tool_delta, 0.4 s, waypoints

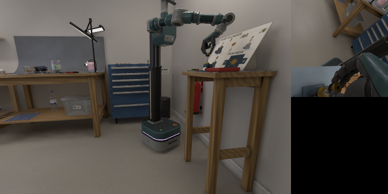R 441 -105 980, 1 100 0, -87 1 50, 11, tips 17 33 124, 24 59 126, 6 60 125, -10 40 64, -21 39 57. Base. Camera 884, 0 20 98, 100 2 0

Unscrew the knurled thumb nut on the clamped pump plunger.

R498502499499499400489t500516495i498490497m500492497r500500495l500500497 B500500500
